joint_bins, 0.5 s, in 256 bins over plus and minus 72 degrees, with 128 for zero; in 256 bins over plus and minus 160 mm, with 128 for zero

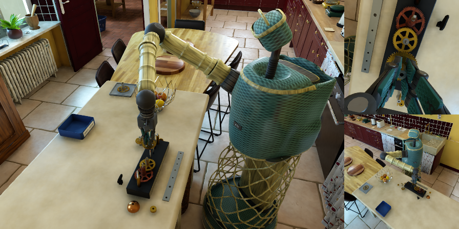R joints 128 37 58 113 116 73 17, 663 -109 194, 1 0 -100, 73 -68 0, 12. Torso joints 642. Base. Camera 990 737 1037, -38 -70 -61, -88 48 0

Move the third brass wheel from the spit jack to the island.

124 138 122 124 121 128 115 0 129 128 128 128
